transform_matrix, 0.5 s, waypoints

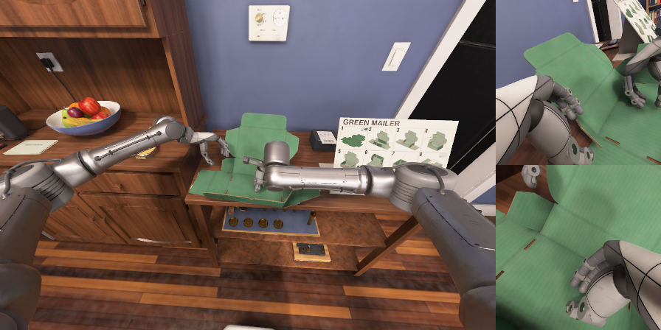R 641 4 824, -20 21 -96, 98 -5 -21, 22, tips 15 31 134, 25 69 136, 6 69 135, -11 70 132. L 718 170 900, -10 -35 -93, -72 67 -17, 53, tips 13 -16 134, 25 -86 136, 7 -86 135, -11 -86 131. Base. Camera 161 8 1365, 75 5 -66, 7 -100 0
right matrix: 0.093 0.976 -0.199 0.641 0.977 -0.051 0.208 0.004 0.193 -0.214 -0.958 0.824; gripper: 0.022; thumb: 0.015 0.031 0.134; index: 0.025 0.069 0.136; middle: 0.006 0.069 0.135; ring: -0.011 0.070 0.132
left matrix: -0.688 -0.719 -0.100 0.718 -0.653 0.673 -0.348 0.170 0.317 -0.174 -0.932 0.900; gripper: 0.053; thumb: 0.013 -0.016 0.134; index: 0.025 -0.086 0.136; middle: 0.007 -0.086 0.135; ring: -0.011 -0.086 0.131
base: 0.000 0.000 0.000

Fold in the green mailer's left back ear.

right matrix: 0.102 0.969 -0.226 0.639 0.973 -0.050 0.224 0.002 0.206 -0.243 -0.948 0.807; gripper: 0.030; middle: 0.006 0.087 0.140; ring: -0.012 0.088 0.135
left matrix: -0.901 -0.427 -0.075 0.723 -0.397 0.883 -0.249 0.153 0.173 -0.194 -0.966 0.903; middle: 0.007 -0.086 0.136
